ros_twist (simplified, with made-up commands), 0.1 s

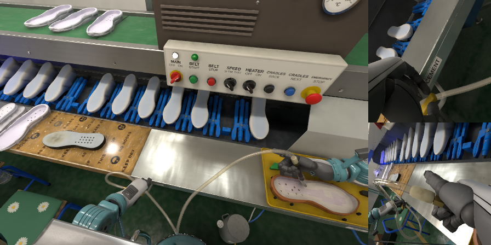R 371 -227 137, -67 74 -6, 67 56 -48, 0, tips 65 96 79, 22 45 66, 4 44 58. L 287 209 -28, 21 13 -97, -91 39 -14, 8, tips 18 -31 105, 18 -64 108, 6 -44 74. Base. Head 12 50. Camera 149 16 587, 63 13 -76, 21 -98 0

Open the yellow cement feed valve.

right_twist: {linear: {x: 0.000, y: 0.081, z: 0.032}, angular: {x: 0.19, y: 0.03, z: 0.00}}
right_gripper: {position: 0.000}
right_thumb: {thumb_x: 0.000, thumb_y: 0.000, thumb_z: 0.000}
right_index: {index_x: 0.000, index_y: 0.000, index_z: 0.000}
right_middle: {middle_x: 0.000, middle_y: 0.000, middle_z: 0.000}
left_twist: {linear: {x: 0.000, y: 0.000, z: 0.000}, angular: {x: 0.00, y: 0.00, z: 0.00}}
left_gripper: {position: 0.000}
left_thumb: {thumb_x: 0.000, thumb_y: 0.000, thumb_z: 0.000}
left_index: {index_x: 0.000, index_y: 0.000, index_z: 0.000}
left_middle: {middle_x: 0.000, middle_y: 0.000, middle_z: 0.000}
cmd_vel: {linear: {x: 0.000, y: 0.000}, angular: {z: 0.00}}
head: {pan: 0.00, tilt: 0.00}
